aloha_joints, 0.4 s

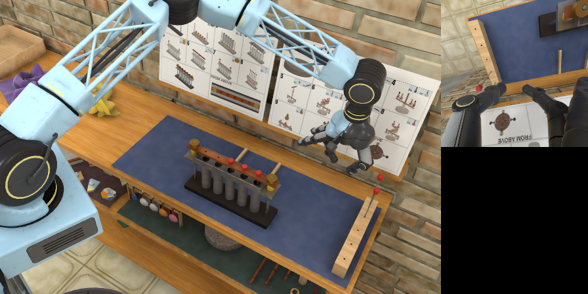R joints -18 65 -64 85 -114 -68 23, 819 -235 242, 7 3 -100, -14 99 2, 31, tips 0 -28 175, 30 122 159, 0 26 178, -30 122 159. Torso joints 593. Camera 79 -702 1078, 42 58 -70, 82 -57 1
[-0.307, 1.131, -1.124, 1.489, -1.985, -1.186, 0.410, 0.21, 0.000, -0.028, 0.175, 0.030, 0.122, 0.159, 0.000, 0.026, 0.178, -0.030, 0.122, 0.159, 0.593]

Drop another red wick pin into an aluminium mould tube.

[-0.125, 1.208, -1.056, 1.186, -2.001, -1.245, 0.231, 0.21, 0.000, -0.028, 0.175, 0.030, 0.126, 0.156, 0.000, 0.026, 0.178, -0.030, 0.125, 0.157, 0.593]
